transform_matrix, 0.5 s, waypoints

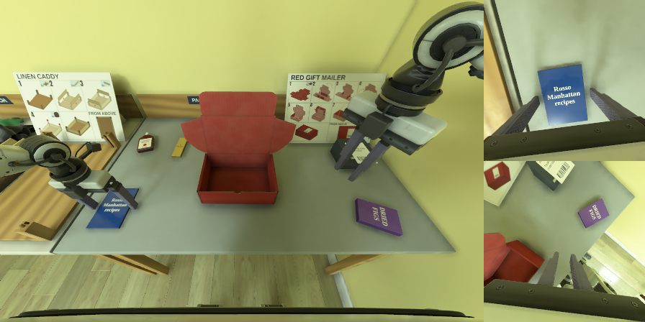R 394 -256 222, 0 0 -100, -87 -50 0, 29. L 407 440 14, 0 1 -100, -1 -100 -1, 128. Base. Head 0 48. Camera 149 0 526, 67 0 -74, 0 -100 0
right matrix: 0.497 -0.868 -0.003 0.394 -0.868 -0.497 0.000 -0.256 -0.001 0.002 -1.000 0.222; gripper: 0.029
left matrix: 1.000 -0.005 -0.003 0.407 -0.005 -1.000 0.007 0.440 -0.003 -0.007 -1.000 0.014; gripper: 0.128
base: 0.000 0.000 0.000
head: -0.001 0.837

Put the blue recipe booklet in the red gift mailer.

left gripper: 0.100
head: -0.002 0.837
